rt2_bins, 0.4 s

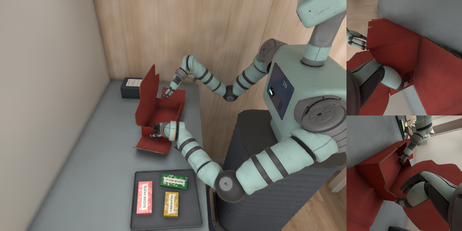R 510 -239 97, 53 -10 -84, 29 95 7, 20, tips 12 22 104, 17 56 105, 3 55 105. L 566 -18 23, 77 -2 -64, 8 99 8, 0, tips 14 -34 101, 18 -45 103, 3 -46 103. Base. Camera 440 638 720, 3 -75 -66, -100 -6 2

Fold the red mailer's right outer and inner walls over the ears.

0 118 95 136 167 182 36 108 128 116 128 128 140 128 128 141 128 128 128 128 128 128 128 255 128 128 128 128 128 128 128 128 128 128 128 128
